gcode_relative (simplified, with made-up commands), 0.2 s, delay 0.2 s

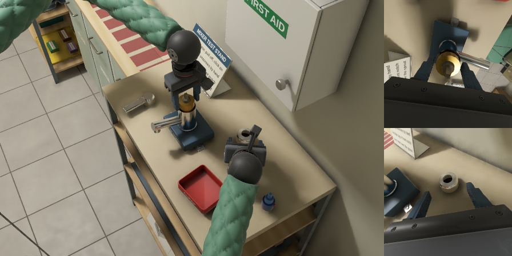R 902 120 61, 28 77 -57, 94 -34 0, 79. L 753 249 143, 1 0 -100, -94 -34 0, 58. Base. Camera 605 -571 1090, 12 60 -79, 98 -21 -1

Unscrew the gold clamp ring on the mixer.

T2 G91 G1 X0.0 Y0.0 Z0.0 A0.0 B0.0 C0.0 S75.9
